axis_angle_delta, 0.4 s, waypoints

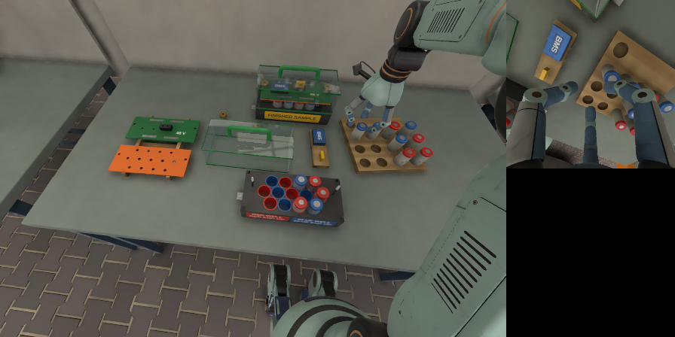R 503 -51 975, -1 0 -100, 13 -99 0, 45, tips 0 -30 146, 26 15 146, -26 15 146. Base. Camera 45 218 1417, 50 6 -86, 12 -99 0

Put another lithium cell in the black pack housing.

position: 3.3 -2.9 -2.6; rotation: 0.02 0.04 1.00 1.2; gripper: 4.5; thumb: 0.0 0.0 0.0; index: 0.0 0.0 0.0; middle: -0.1 0.0 -0.1
base: 0.0 0.0 0.0
